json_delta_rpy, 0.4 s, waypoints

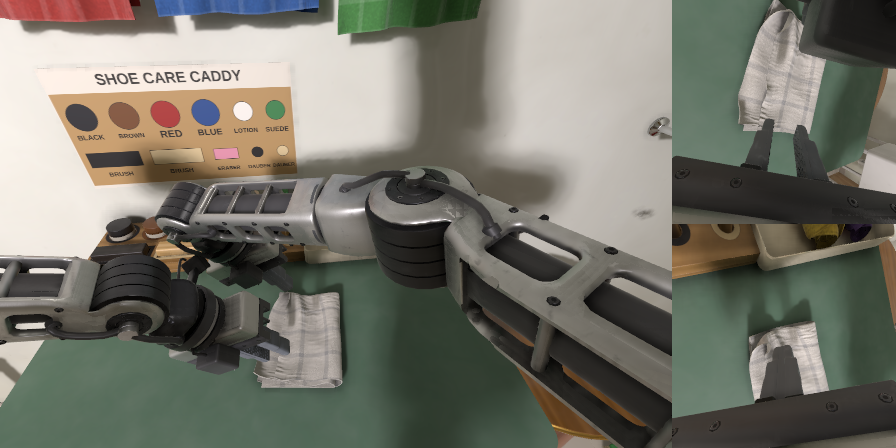R 516 5 852, 14 -50 -85, -16 -86 48, 0. L 394 29 851, 16 -53 -83, -15 -85 51, 24. Base. Head -10 37. Camera 126 -15 1264, 79 -14 -60, -17 -98 0

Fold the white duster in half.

{"right": {"position": {"x": 8.0, "y": -32.5, "z": -4.5}, "rotation": {"roll": 18.8, "pitch": -0.1, "yaw": -1.3}}, "left": {"position": {"x": 0.8, "y": -41.4, "z": -7.4}, "rotation": {"roll": 20.1, "pitch": 1.4, "yaw": -2.2}, "grip": 0.00}}
